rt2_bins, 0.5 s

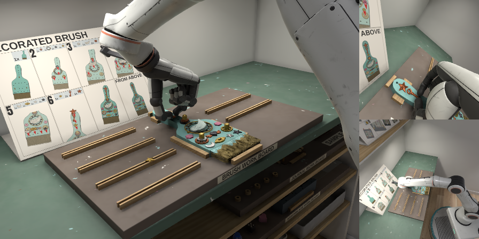R 592 -398 840, -4 -4 -100, -33 -94 5, 0, tips 24 51 155, 26 79 156, 9 64 89, -14 61 79, -31 59 72. Base. Camera 183 320 1205, 44 -80 -41, -89 -46 -4

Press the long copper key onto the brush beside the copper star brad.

0 128 127 135 128 128 128 248 127 126 128 127 131 127 128 126 136 128 125 136 128 126 134 128 128 128
